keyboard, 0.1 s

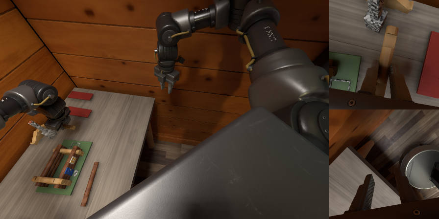R 9 493 475, 0 100 0, 78 0 -62, 36. L -531 618 331, -38 92 7, 14 -1 99, 20. Base. Camera 1500, 0 82 57, 100 0 0

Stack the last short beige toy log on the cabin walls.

L> d10 r6 s18 q1 x6
